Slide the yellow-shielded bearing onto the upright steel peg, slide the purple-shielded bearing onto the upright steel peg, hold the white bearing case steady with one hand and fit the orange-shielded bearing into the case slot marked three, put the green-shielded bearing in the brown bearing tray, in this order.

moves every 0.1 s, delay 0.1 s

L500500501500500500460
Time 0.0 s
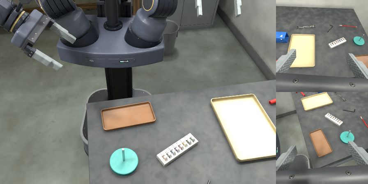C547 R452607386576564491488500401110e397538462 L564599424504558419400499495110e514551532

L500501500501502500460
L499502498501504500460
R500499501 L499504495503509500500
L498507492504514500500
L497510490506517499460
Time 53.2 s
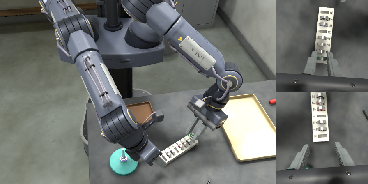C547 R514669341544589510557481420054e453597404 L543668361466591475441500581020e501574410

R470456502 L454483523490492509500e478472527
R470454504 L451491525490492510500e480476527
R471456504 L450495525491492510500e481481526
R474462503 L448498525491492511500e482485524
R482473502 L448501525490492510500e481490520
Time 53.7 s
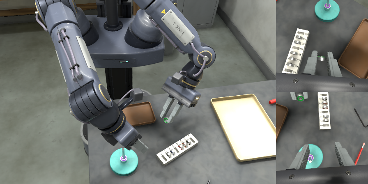C547 R499647342545589510556481420054e443579408 L518662373457578455430503571020e490562424

R491485502 L451506525490492510500e480499514
L453512524490492510500e477510505
R499499501 L459517521491492510500e477521496
L470518516493493508500e479527490
L483515510495496505500
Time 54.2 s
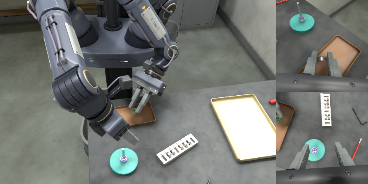C547 R495641342544589510557481420054e441577408 L494668384453561436420501560020e478568426

hold
R500499502 L499502502
hold
hold
hold
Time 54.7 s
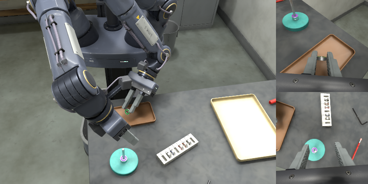C547 R495641342544589511557481420054e441577408 L492671386453558433419500558020e477571424

hold
R501499501
hold
hold
R500500501
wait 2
L500501501
L500504501
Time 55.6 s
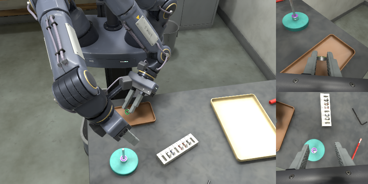C547 R496641342544589511557481420054e441577408 L492671386453558433419500558020e477571424

L500508500
L500510500
L500509501
L500506501
L500502501500499501500
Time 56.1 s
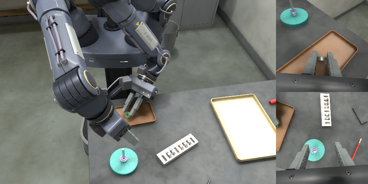C547 R496641342544589511557481420054e441577408 L492675386453558433419500558020e476576421

hold
L500500501
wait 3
L500500501
hold
hold
L500500501500500499510
hold
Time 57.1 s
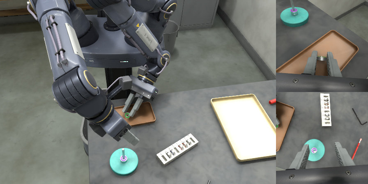C547 R496641342544589511557481420054e441577408 L492676386453557433418500557020e476577420

L500500501500500500500
hold
hold
hold
hold
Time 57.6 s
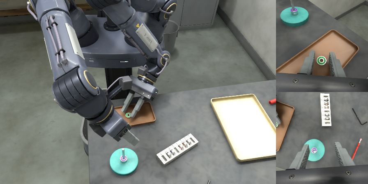C547 R496641342544589511557481420054e441577408 L492676386453557433418500557030e476577420

hold
L500495501
L500489501
L500479501
L500471500
L500462501
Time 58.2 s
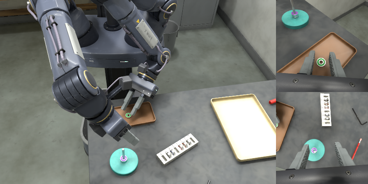C547 R496641342544589511557481420054e441577408 L492670386453557433418500557030e478568426

L500457501
L500456501
L500459501
L500470500
L500480500
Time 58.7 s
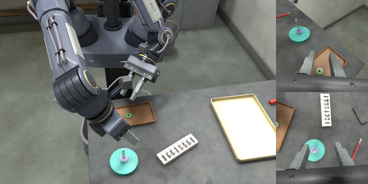C547 R496641342544589511557481420054e441577408 L492649386453557433418500557030e486547448

L500491500
hold
hold
hold
hold
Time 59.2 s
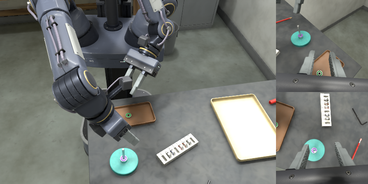C547 R496641342544589511557481420054e441577408 L492646386453557433418500557030e488545450

hold
hold
hold
hold
hold
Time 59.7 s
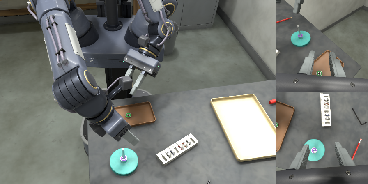C547 R496641342544589511557481420054e441577408 L492646386453557433418500557030e488545450

done
